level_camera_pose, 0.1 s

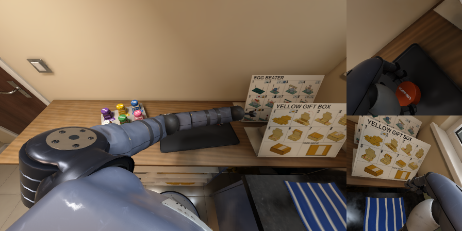R 499 265 -13, 0 100 0, 55 0 83, 96, tips 15 -12 123, 21 106 124, 4 106 125, -13 107 122, -28 104 102. L 297 592 446, 0 100 0, 0 0 -100, 37, tips 15 -20 124, 24 -72 125, 6 -73 125, -10 -40 60, -21 -39 54. Base. Head 34 50. Camera 635, 0 77 64, 100 0 0
R625566247500600500555500583096t500500500i500500500m500500500r500500500l500500500 L574648361500600500500500400037t500500500i500500500m500500500r500500500l500500500 B500500500 E500500

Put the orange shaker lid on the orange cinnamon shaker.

L560645360500600499514499401022t502474492i498515496m500515495r500499498l500500498
